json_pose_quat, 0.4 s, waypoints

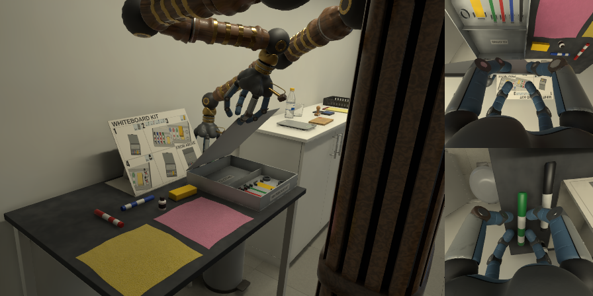R 785 -431 18, 0 8 -100, 75 65 6, 45, tips 0 -30 177, 35 0 179, 0 35 179, -30 1 177. L 430 -178 323, 42 0 -91, -64 71 -30, 50, tips 0 35 179, 35 0 179, 0 -35 179, -35 0 179. Base. Camera -204 799 560, 56 -78 -30, -80 -60 6
{"right": {"position": [0.785, -0.431, 0.018], "rotation": [0.017, -0.414, -0.909, -0.038], "gripper": 0.045, "thumb": [0.000, -0.030, 0.177], "index": [0.035, 0.000, 0.179], "middle": [0.000, 0.035, 0.179], "ring": [-0.030, 0.001, 0.177]}, "left": {"position": [0.430, -0.178, 0.323], "rotation": [0.197, -0.374, 0.902, -0.082], "gripper": 0.050, "thumb": [0.000, 0.035, 0.179], "index": [0.035, 0.000, 0.179], "middle": [0.000, -0.035, 0.179], "ring": [-0.035, 0.000, 0.179]}, "base": [0.000, 0.000, 0.000]}

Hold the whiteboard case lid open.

{"right": {"position": [0.783, -0.440, 0.013], "rotation": [-0.001, -0.413, -0.911, 0.000], "gripper": 0.029, "thumb": [0.000, -0.023, 0.179], "index": [0.023, 0.000, 0.179], "middle": [0.000, 0.023, 0.179], "ring": [-0.023, 0.000, 0.179]}, "left": {"position": [0.430, -0.179, 0.323], "gripper": 0.049, "index": [0.034, -0.001, 0.179]}}
